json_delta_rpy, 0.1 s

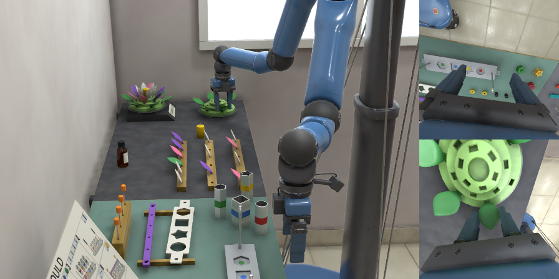R 347 -540 875, -1 2 -100, -97 -24 0, 43. L 254 702 1027, 0 0 -100, 0 100 0, 94. Base. Camera 447 1746 1729, -2 -92 -40, -100 2 -1

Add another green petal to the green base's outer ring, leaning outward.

{"right": {"position": {"x": 0.1, "y": 0.8, "z": -0.2}, "rotation": {"roll": -1.2, "pitch": -0.2, "yaw": 0.1}, "grip": 0.40}}
